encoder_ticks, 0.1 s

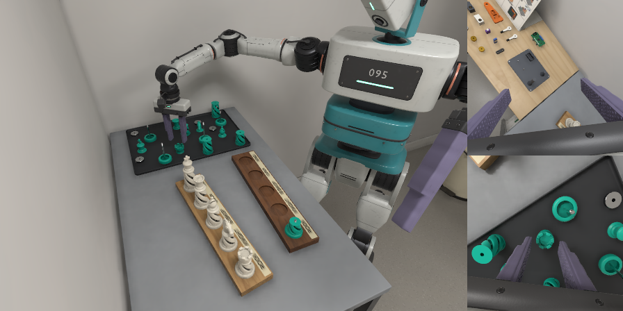R joints 61 90 -69 80 92 -82 -25, 362 -617 874, 0 1 -100, 27 -96 -1, 49. L joints 116 23 -89 50 93 -80 59, 701 186 1220, 55 -14 -82, 38 -83 40, 128. Torso joints 353. Camera 1008 80 1506, -65 -44 -62, -55 84 -1
2741,3068,1264,2964,3091,1115,1765,49,3369,2308,1039,2618,3107,1134,2718,128,353

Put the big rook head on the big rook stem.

2740,3068,1264,2969,3083,1117,1771,49,3369,2308,1039,2618,3107,1134,2718,128,353
